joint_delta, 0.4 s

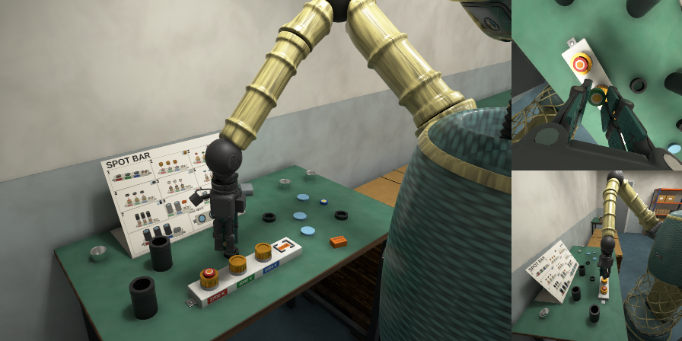R joints 135 15 38 121 -59 -43 50, 590 -23 936, 0 1 -100, 36 -93 0, 27. Torso joints 618. Base. Camera 111 634 1496, 47 -78 -41, -86 -51 0

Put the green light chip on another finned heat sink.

R492512479513466511479495 B500500500
